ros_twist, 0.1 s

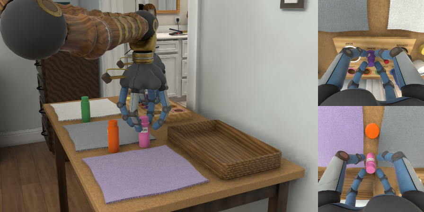R 533 -264 76, 0 0 -100, 70 71 0, 53, tips 0 -37 179, 36 0 179, 0 36 179, -37 0 179. L 670 25 65, 1 0 -100, -71 70 0, 38, tips 0 29 178, 29 -1 179, 0 -29 179, -29 0 179. Base. Camera 161 -1192 408, 40 88 -27, 91 -42 0

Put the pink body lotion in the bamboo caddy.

right_twist: {linear: {x: -0.001, y: 0.001, z: -0.023}, angular: {x: 0.00, y: 0.00, z: 0.00}}
right_gripper: {position: 0.053}
right_thumb: {thumb_x: 0.000, thumb_y: 0.000, thumb_z: 0.000}
right_index: {index_x: 0.000, index_y: 0.000, index_z: 0.000}
right_middle: {middle_x: 0.000, middle_y: 0.000, middle_z: 0.000}
right_ring: {ring_x: 0.000, ring_y: 0.000, ring_z: 0.000}
left_twist: {linear: {x: 0.000, y: 0.000, z: 0.000}, angular: {x: 0.00, y: 0.00, z: 0.00}}
left_gripper: {position: 0.039}
left_thumb: {thumb_x: 0.000, thumb_y: 0.000, thumb_z: 0.000}
left_index: {index_x: 0.000, index_y: 0.000, index_z: 0.000}
left_middle: {middle_x: 0.000, middle_y: 0.000, middle_z: 0.000}
left_ring: {ring_x: 0.000, ring_y: 0.000, ring_z: 0.000}
cmd_vel: {linear: {x: 0.000, y: 0.000}, angular: {z: 0.00}}
